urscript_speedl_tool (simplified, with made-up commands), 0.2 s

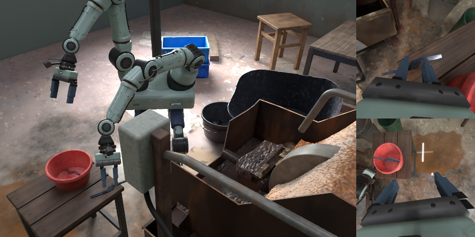R -501 715 1170, -22 87 -45, -84 7 53, 94. L -274 944 890, 8 79 -61, -99 0 -13, 35. Camera 1007, 0 58 82, 100 0 0

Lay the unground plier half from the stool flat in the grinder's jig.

right: speedl(in_tool([0.000, 0.000, 0.000, 0.00, 0.00, 0.00]), a=5)
right: rq_move(0)
left: speedl(in_tool([-0.012, -0.002, 0.028, 0.00, 0.00, 0.00]), a=5)
left: rq_move(160)
